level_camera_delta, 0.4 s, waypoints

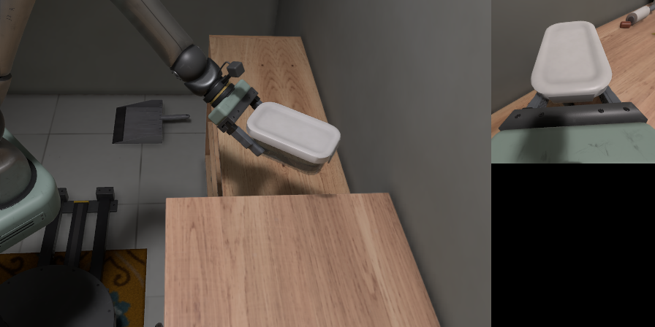R 105 706 748, 77 50 -38, -45 1 -90, 83. Base. Camera 1662, 6 73 68, 100 -8 0

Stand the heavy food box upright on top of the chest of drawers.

R469511353499537500490 B500500500
